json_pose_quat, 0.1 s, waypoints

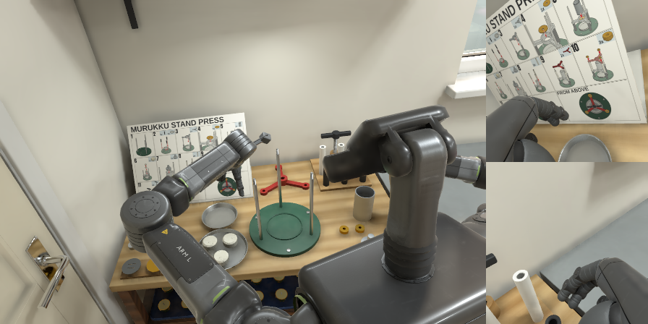R 550 -368 115, 65 12 -75, 18 -98 -1, 36, tips 15 22 124, 24 72 125, 6 72 125, -10 40 66, -21 39 60. L 624 99 142, 0 1 -100, -97 -26 0, 96, tips 16 9 124, 24 -104 125, 6 -106 125, -10 -40 66, -22 -39 60. Base. Camera -173 287 794, 78 -23 -58, -36 -93 -11
{"right": {"position": [0.550, -0.368, 0.115], "rotation": [0.035, -0.933, -0.084, -0.350], "gripper": 0.036, "thumb": [0.015, 0.022, 0.124], "index": [0.024, 0.072, 0.125], "middle": [0.006, 0.072, 0.125], "ring": [-0.010, 0.040, 0.066], "little": [-0.021, 0.039, 0.060]}, "left": {"position": [0.624, 0.099, 0.142], "rotation": [0.002, -0.793, 0.610, 0.002], "gripper": 0.096, "thumb": [0.016, 0.009, 0.124], "index": [0.024, -0.104, 0.125], "middle": [0.006, -0.106, 0.125], "ring": [-0.010, -0.040, 0.066], "little": [-0.022, -0.039, 0.060]}, "base": [0.000, 0.000, 0.000]}

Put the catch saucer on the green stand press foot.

{"right": {"rotation": [0.030, -0.933, -0.086, -0.349], "gripper": 0.035, "ring": [-0.010, 0.040, 0.067]}, "left": {"position": [0.623, 0.102, 0.142], "rotation": [0.007, -0.780, 0.625, -0.002], "gripper": 0.082, "thumb": [0.015, -0.002, 0.124], "index": [0.024, -0.093, 0.125], "middle": [0.006, -0.097, 0.125], "ring": [-0.010, -0.041, 0.066], "little": [-0.021, -0.039, 0.059]}, "base": [0.000, -0.001, 0.000]}
